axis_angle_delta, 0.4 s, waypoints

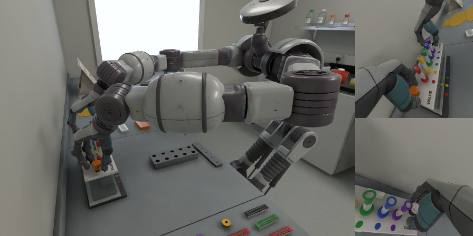R 941 197 148, 1 -1 -100, 100 1 1, 45, tips 21 25 153, 33 91 155, 10 90 154. L 864 437 145, 1 0 -100, -87 49 -1, 34, tips 22 -31 153, 34 -85 155, 9 -86 154. Base. Camera 704 1020 544, -15 -90 -40, -99 16 1

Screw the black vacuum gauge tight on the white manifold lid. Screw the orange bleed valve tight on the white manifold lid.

right position: 0.1 -0.2 0.1; rotation: 0.02 0.01 1.00 29.4; gripper: 4.5; thumb: 0.0 0.0 0.0; index: 0.0 0.1 0.0; middle: 0.0 0.0 0.0
left position: -0.1 -0.3 0.1; rotation: 0.00 0.01 1.00 29.6; gripper: 3.4; thumb: 0.0 0.0 0.0; index: 0.0 0.0 0.0; middle: 0.0 0.0 0.0
base: 0.0 0.0 0.0
